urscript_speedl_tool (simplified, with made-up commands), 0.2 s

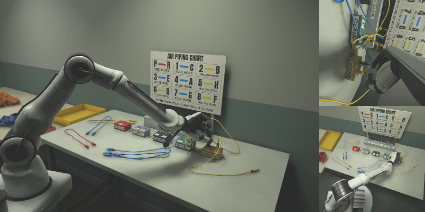R 269 498 1059, 88 48 -6, 10 -4 99, 10, tips 24 45 155, 25 89 157, 8 62 105, -14 57 94, -31 55 84. Base. Camera 596, 0 30 95, 100 -1 0

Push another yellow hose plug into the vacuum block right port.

speedl(in_tool([0.052, -0.002, -0.117, -0.05, 0.09, -0.08]), a=5)
rq_move(237)
set_thumb([0.000, 0.000, 0.000])
set_index([0.000, 0.000, 0.000])
set_middle([0.000, 0.000, 0.000])
set_ring([0.000, 0.000, 0.000])
set_little([0.000, 0.000, 0.000])
set_base([0.000, 0.000, 0.00])
